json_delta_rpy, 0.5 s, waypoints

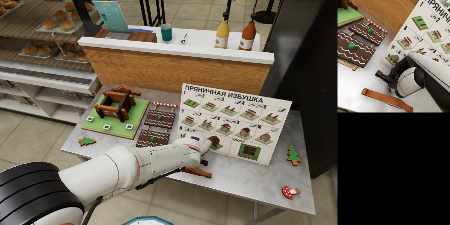R 452 -313 28, -9 5 -99, 91 -40 -10, 15, tips 21 48 176, 34 84 178, 9 84 178, -14 57 94, -30 56 84. Base. Camera 95 -279 837, 60 5 -80, -3 -100 -9

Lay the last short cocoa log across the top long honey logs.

{"arm": {"position": {"x": 3.0, "y": 3.3, "z": 27.9}, "rotation": {"roll": 0.0, "pitch": 0.0, "yaw": 1.0}, "grip": 0.00, "thumb": {"thumb_x": 1.0, "thumb_y": 12.0, "thumb_z": -3.0}, "index": {"index_x": -1.0, "index_y": -6.1, "index_z": -2.0}, "middle": {"middle_x": -0.4, "middle_y": -5.9, "middle_z": -2.0}, "ring": {"ring_x": 0.1, "ring_y": 0.3, "ring_z": -6.4}, "little": {"little_x": 1.0, "little_y": 0.5, "little_z": -5.3}}, "base": {"forward": 0.1, "left": 0.1, "turn_left": 0.0}}
